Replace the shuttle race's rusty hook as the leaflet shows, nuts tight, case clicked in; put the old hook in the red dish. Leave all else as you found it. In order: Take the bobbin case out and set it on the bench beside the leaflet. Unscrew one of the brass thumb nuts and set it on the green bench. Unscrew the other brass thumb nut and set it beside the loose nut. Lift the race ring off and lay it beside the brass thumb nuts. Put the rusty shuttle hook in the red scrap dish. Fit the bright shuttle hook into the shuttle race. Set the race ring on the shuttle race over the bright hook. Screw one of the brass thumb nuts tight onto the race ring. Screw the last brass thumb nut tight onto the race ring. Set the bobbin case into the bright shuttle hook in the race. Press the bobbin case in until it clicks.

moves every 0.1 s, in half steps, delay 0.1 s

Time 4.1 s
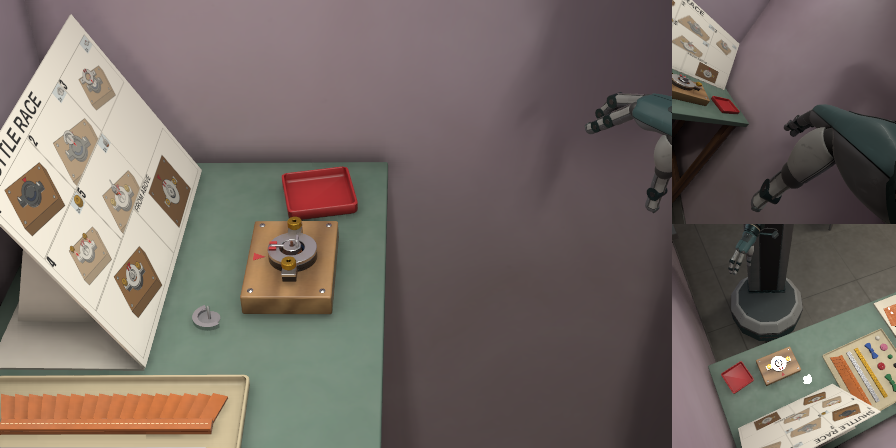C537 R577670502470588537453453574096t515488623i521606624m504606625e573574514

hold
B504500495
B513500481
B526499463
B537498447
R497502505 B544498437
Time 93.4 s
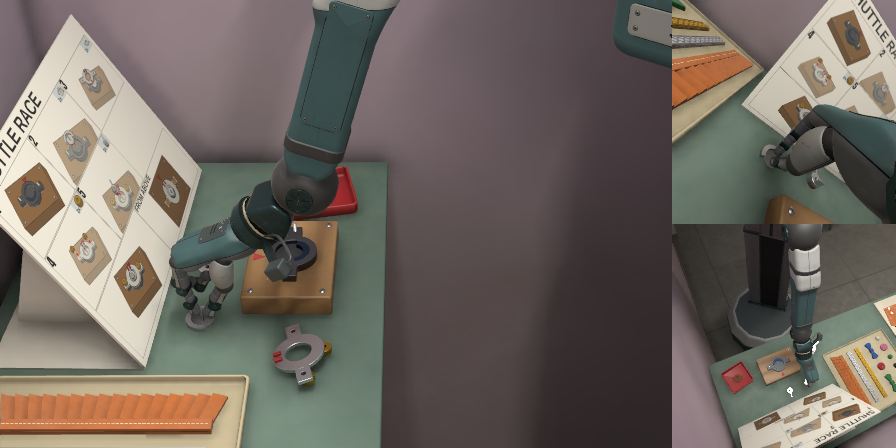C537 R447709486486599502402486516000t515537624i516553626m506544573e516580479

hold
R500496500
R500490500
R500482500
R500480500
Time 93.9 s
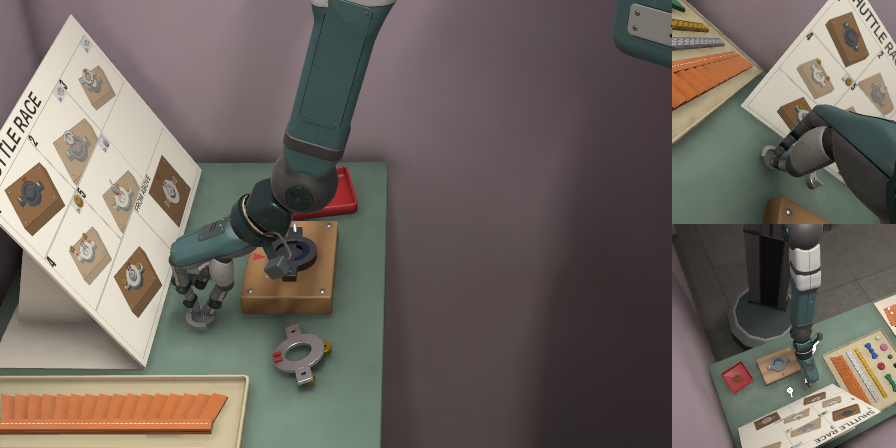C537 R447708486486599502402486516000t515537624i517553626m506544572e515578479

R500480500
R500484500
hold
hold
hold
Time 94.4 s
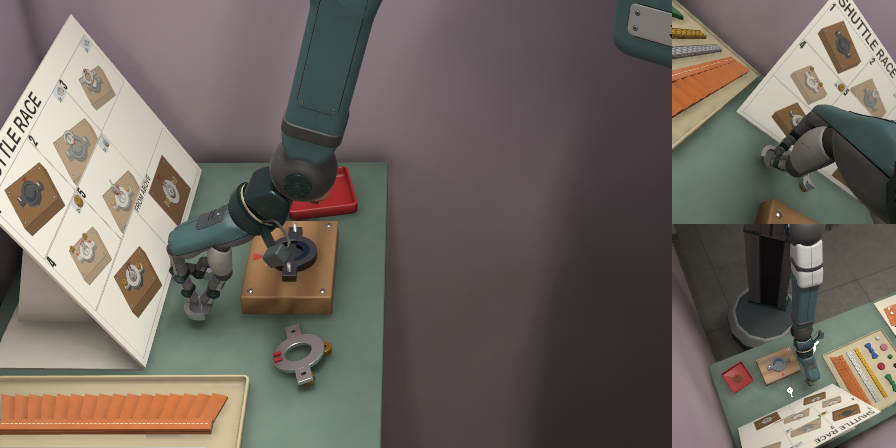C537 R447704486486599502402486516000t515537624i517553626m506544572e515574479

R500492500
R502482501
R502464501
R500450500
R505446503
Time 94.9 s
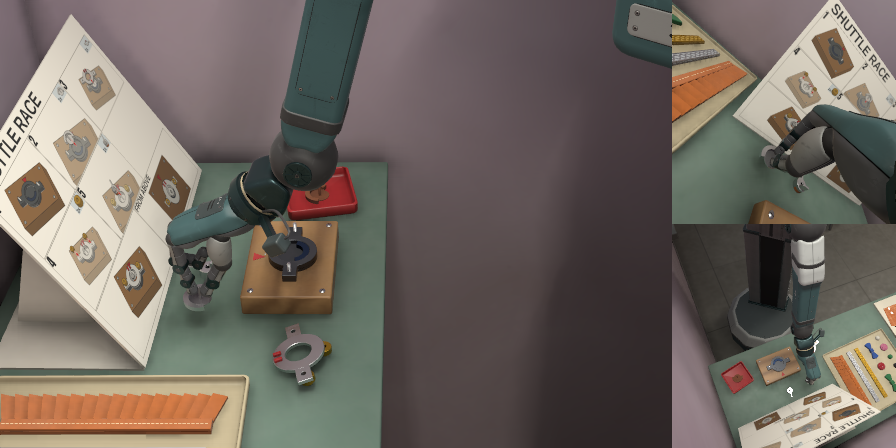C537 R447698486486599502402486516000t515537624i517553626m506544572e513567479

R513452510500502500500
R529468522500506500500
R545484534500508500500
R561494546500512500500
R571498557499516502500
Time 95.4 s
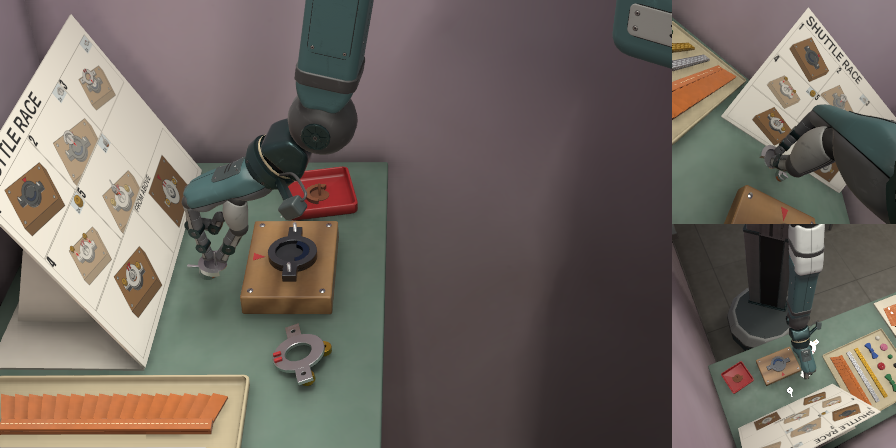C537 R456690493486599503403485521000t515537624i517553626m506544572e513557484

R576500560499518502500
R574502559499516502500
R562506549500514500500
R549514539500512500500
R531526526500508500500
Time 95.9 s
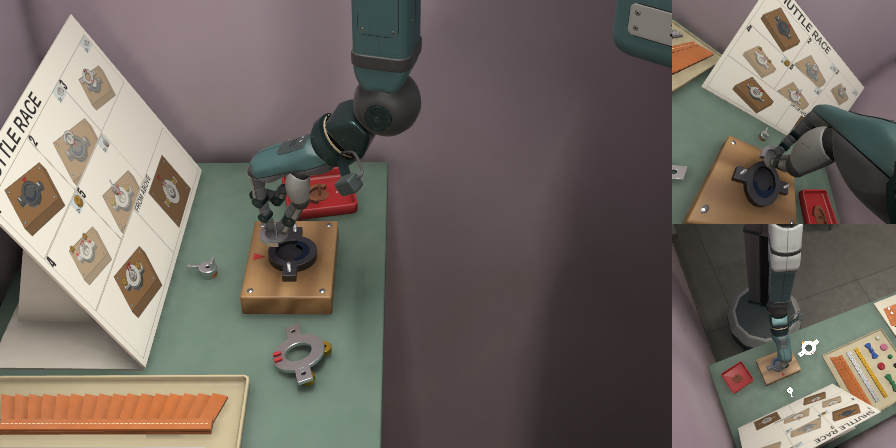C537 R473692506485599504407484535000t515537624i517553626m506544572e516556495

R515534514
R506528506500502500500
R502518504
R502510501
R500506500
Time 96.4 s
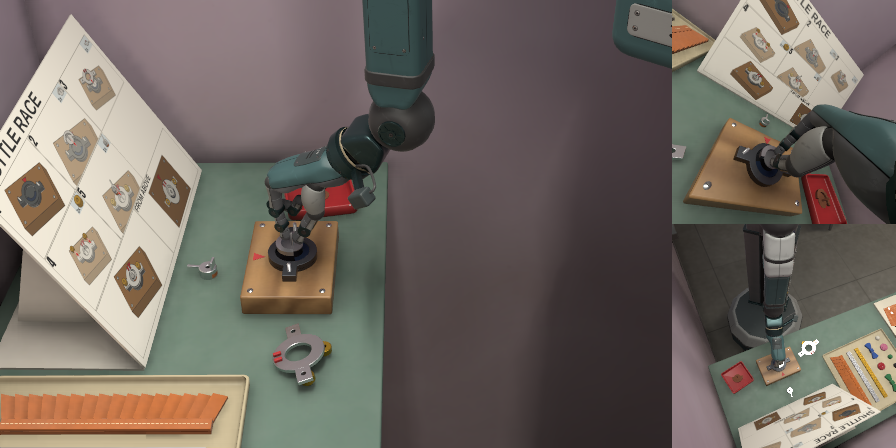C537 R475698508485599504408484537000t515537624i517553626m506544572e517562496

hold
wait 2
R500500500
hold
R500502500499502502500
hold
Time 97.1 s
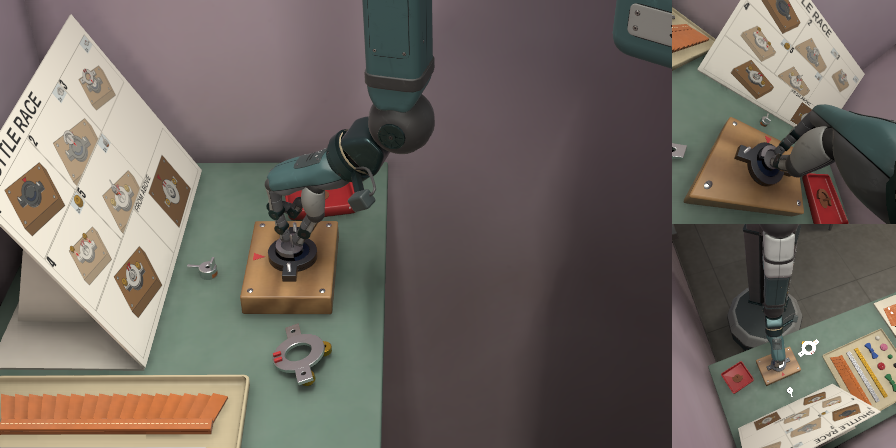C537 R475698508484599504408484537000t515537624i517553626m506544572e517563496

R502502501
hold
R500504500499500502500
R500506500
R500508500
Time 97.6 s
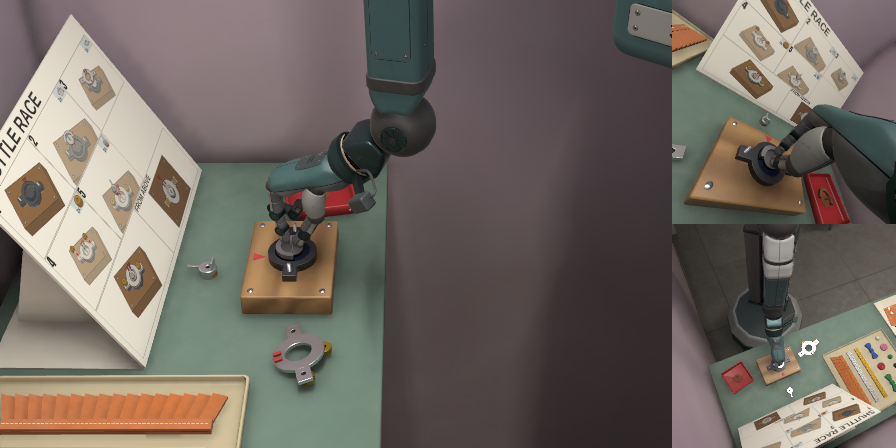C537 R475699508483599504409483538000t515537624i517553626m506544572e517564496

R500506500500500500500
R500506500
R500506500t501501500
Ri500499500
R502502501t500499500i500501500
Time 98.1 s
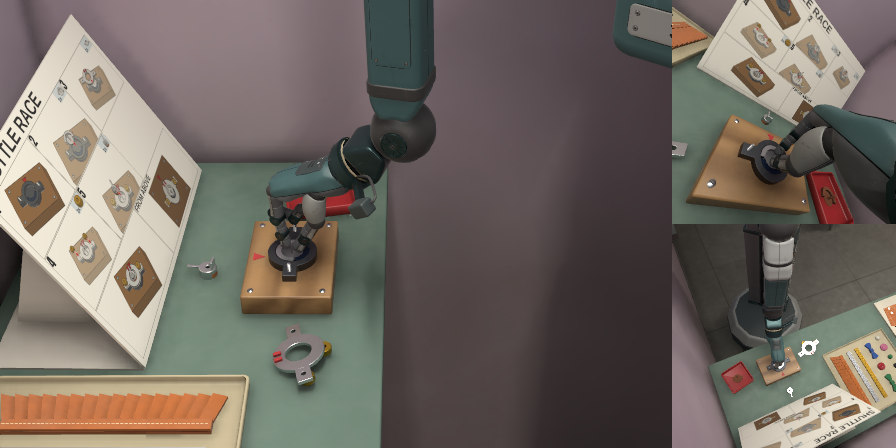C537 R475701508483599504409483538000t515536625i516553626m506544572e518566496

Rt500497500i500503500
Rt500495500i500505500
Rt500495500i499508500m500500501
Rm500500502
Rt500496500
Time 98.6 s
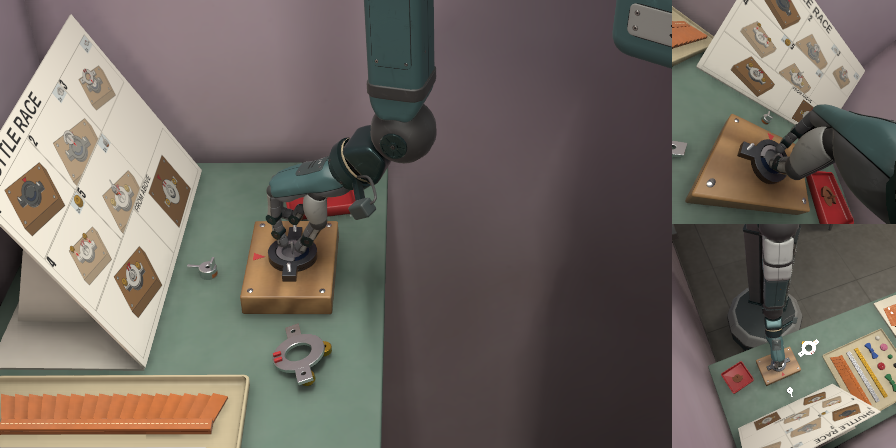C537 R475701508483599504409483538003t515534624i516560626m506544572e518566496

R501500498t500491500i499505499
R501494498t500485500i499508499m500500501
R502486501t500484501
R502474508500502500500t500491500i500505500
R504466516500504500500t500501500
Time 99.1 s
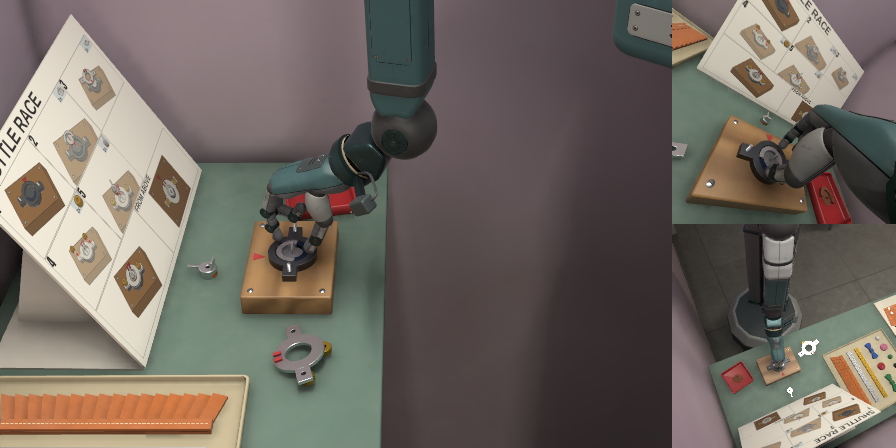C537 R476698508484599504409483538022t515519624i515569625m506544574e517563497

R506468518t500505500
R506476513500502500500
R503488507500502500500
R501496503
hold
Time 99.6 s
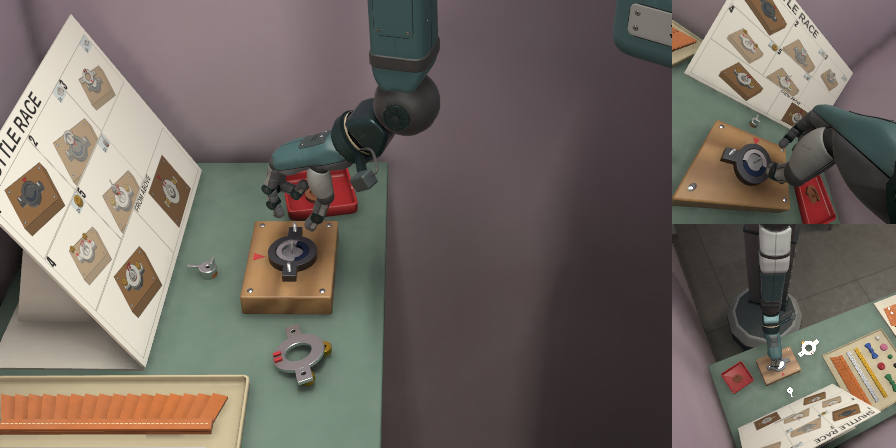C537 R477693511484599504410483540017t515524624i515569625m506544574e518558498

hold
R501500494500498500500t500487500i500514500
R499500486501496498500t500478500i500523500
R500500472500492496500
R500500458500488493500i500511500
R500500442499484490500
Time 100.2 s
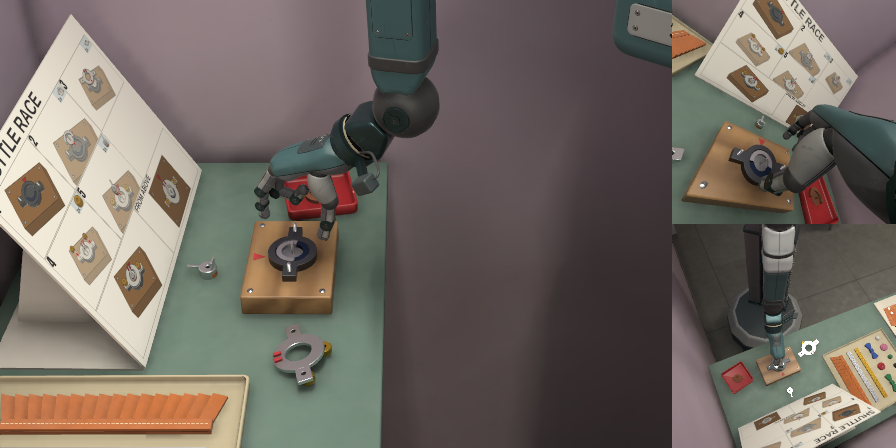C537 R477693506486599504407486535049t515504624i515591625m506544574e517557495

R501500428499480486500
R500500418499476486500
R501500414500474484500
R501500409500474484500
R500500411502474485500
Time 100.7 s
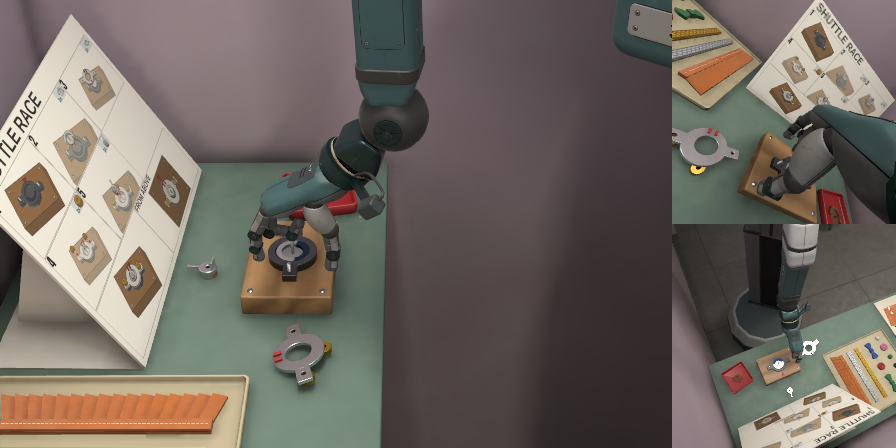C537 R478693485499600503401499515051t515502624i515592625m506544574e513553482

R501502417501476487500
R501504426502478489500
R499514443501484491500
R500524461501488494500
R502526478500494496500
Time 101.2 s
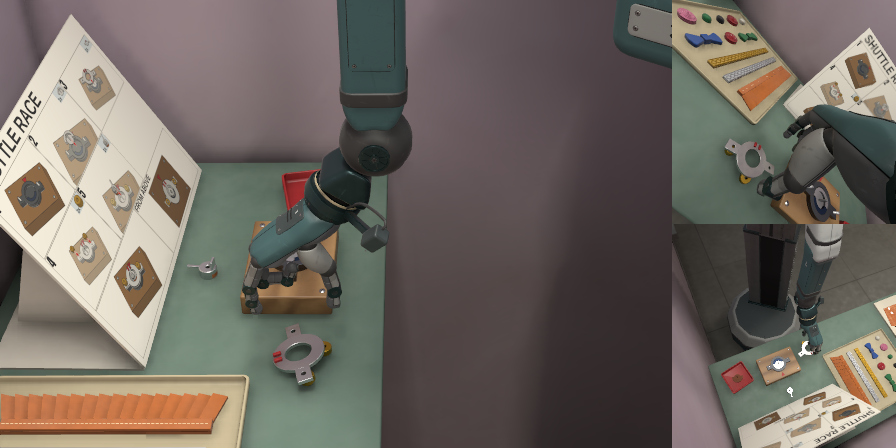C537 R478696469508600505400508498051t515502624i515592625m506544574e512554470

R500522488
R499516497
R500510500
hold
hold
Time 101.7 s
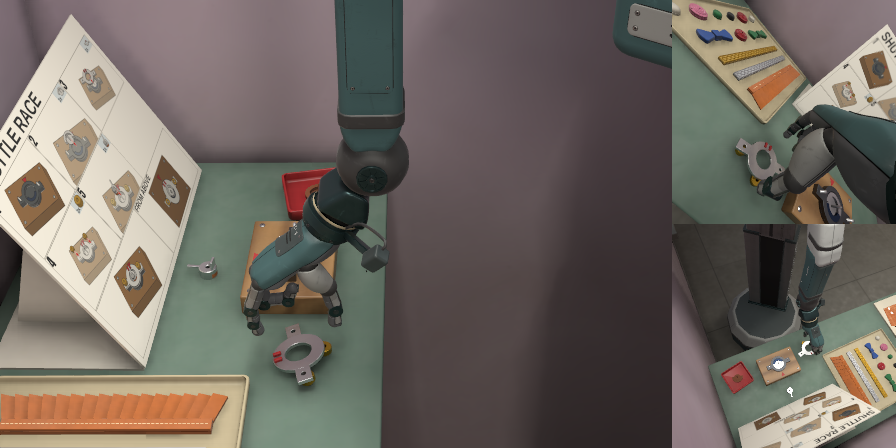C537 R478700468508600505400509497051t515502624i515592625m506544574e512557469

hold
R500504500501500498500
R498512499499500497500
R497522498500500493500
R498532496499498490500
R497534498500498493500
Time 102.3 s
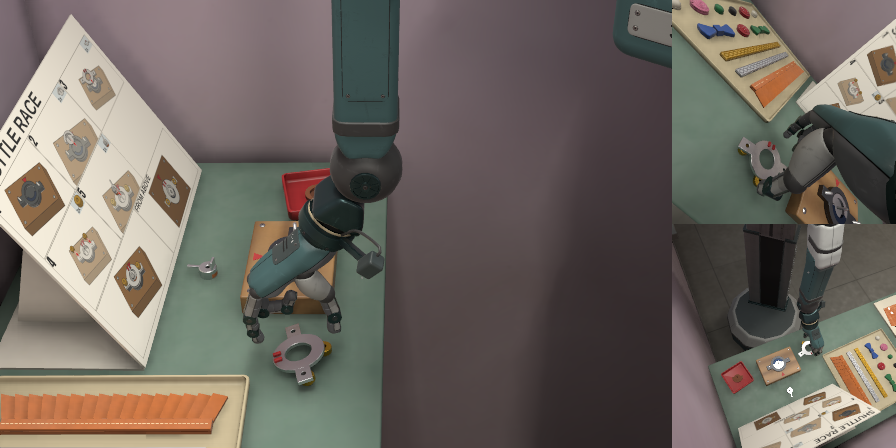C537 R478704467513599505401513496051t515502624i515592625m506544574e512561469

R500532500500500496500
R500522500
R500514500
R500510500
R500508500
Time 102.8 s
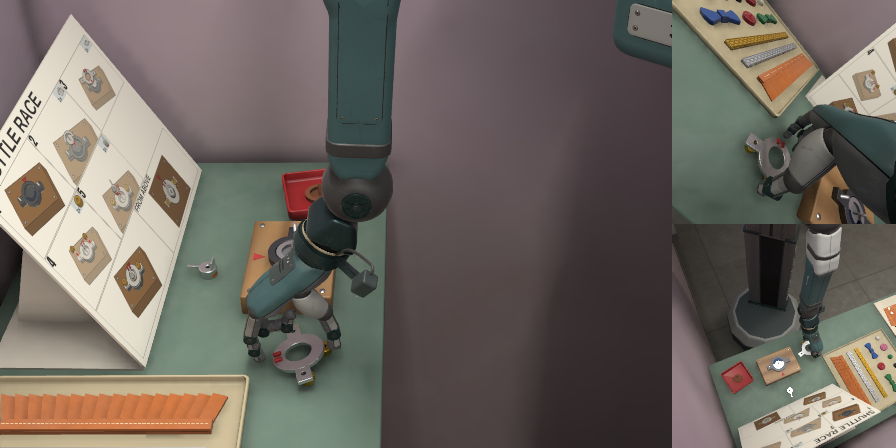C537 R477710467515599505401515496051t515502624i515591625m506544574e512566469

hold
Ri500501500
R502504501
Rt500513500i500488500
hold
Rt500503500i500498500
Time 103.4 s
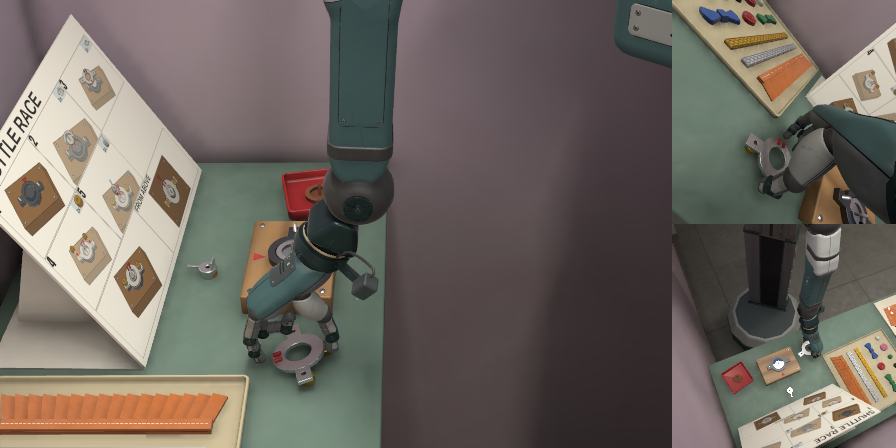C537 R477710467514599505401514496039t515510624i515585625m506544574e512567469

Rt500502500i500496500m500500499
Rt500507500i501492500m500500497
Rt500511500i501488500
Rm500500497
Rt501512499i501487499m500500497
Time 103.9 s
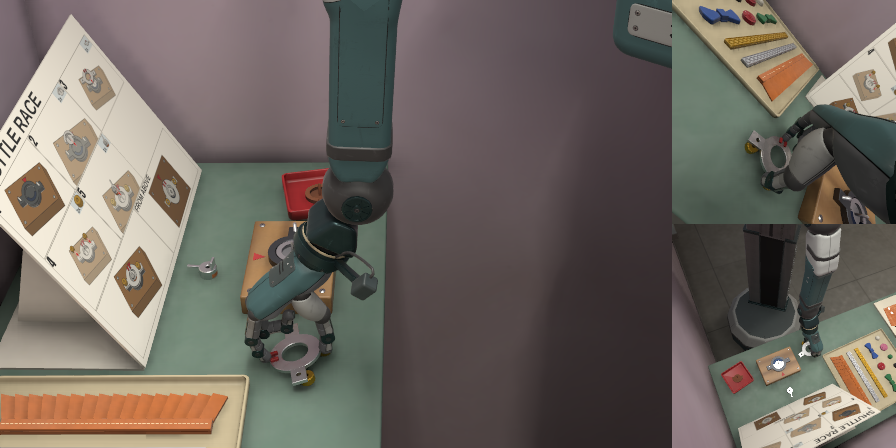C537 R477710467514599505401514496037t515511625i515583626m506544571e512567469

R503502499500500500500i501488499m500500497
Rm500500497
R502502501501500503500m500500497
R502500501
Rm500500497
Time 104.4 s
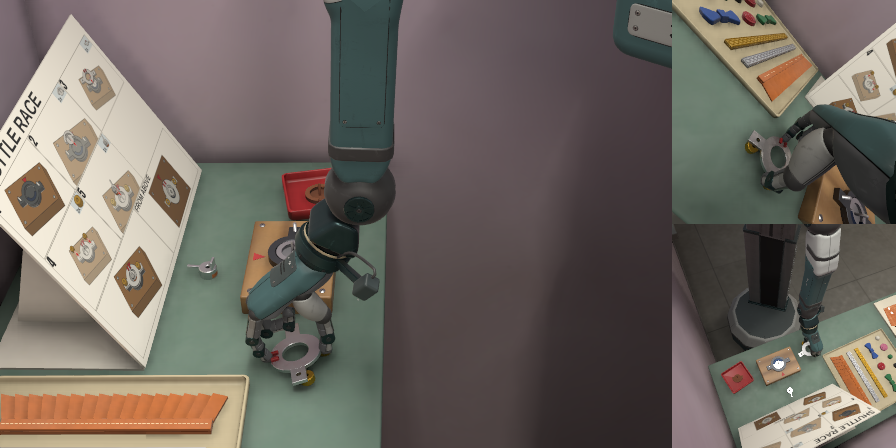C537 R477710467513599505401513496037t515512624i515582625m506544567e512567469

hold
R502500501501500503500m500500497
hold
R502500501
R502500501499500502500
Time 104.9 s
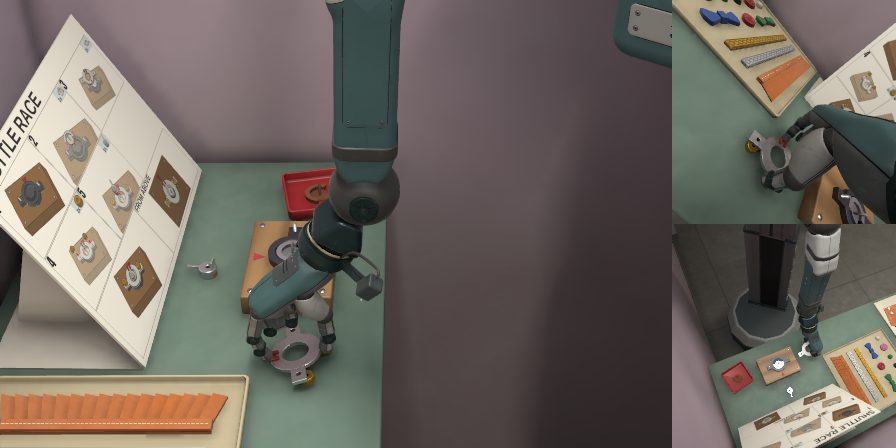C537 R478710467512599505401512496036t516512624i515582625m506544563e512567469

R502500501501500503500
hold
R501500498499500502500
R501500498501500503500
hold
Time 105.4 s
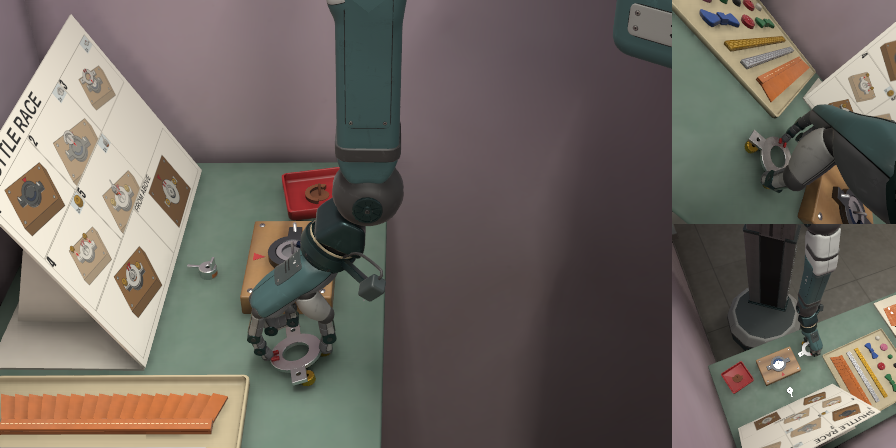C537 R478709467510599505401510496036t516512624i515581625m506544563e512567469

R502500501t500513499i501487499m500501499
R500500500499500502500t500514499i501488499
hold
R500500500501500503500
hold
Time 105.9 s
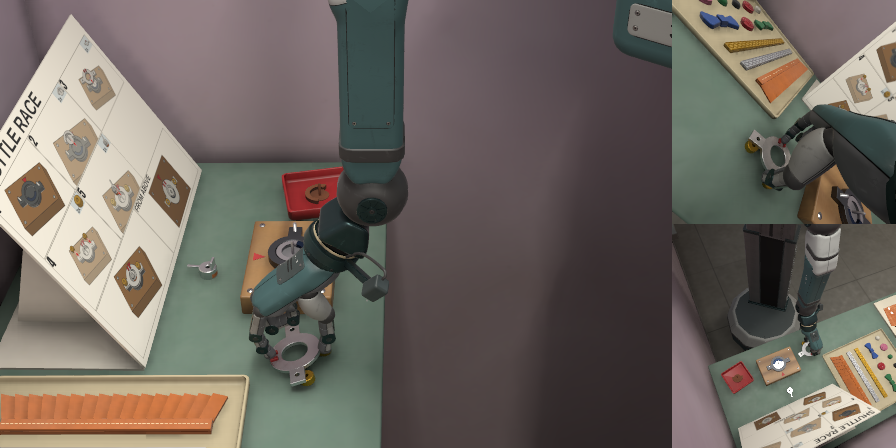C537 R478709467508600505400508496033t516514625i515579625m506545562e512567469

hold
R500500500499500502500t500511499
R500498500501500503500
R502498501t500510499i501489499
Rt500509499i501490499
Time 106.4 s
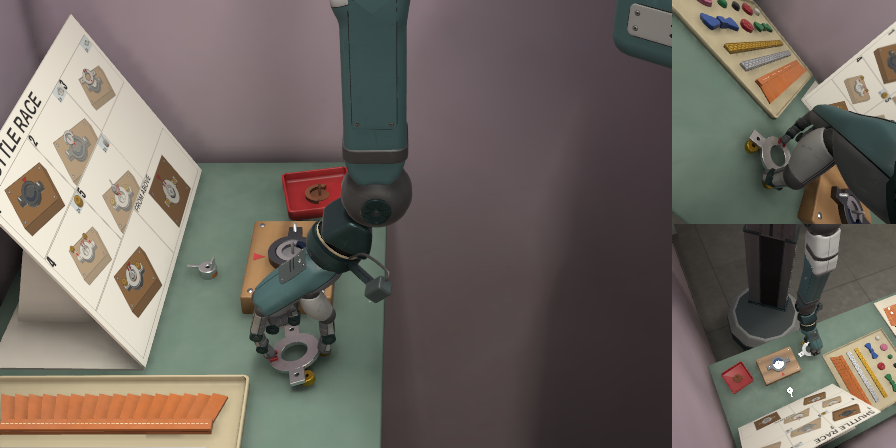C537 R478709467506600506400506496033t516515625i515579626m506545562e512567469

R500498500501500503500t500508499i501491499
R500498500
Rt500507499i501492499
R502498501499500502500t500510499i501488499
R502498501501500503500t500511498i501487498
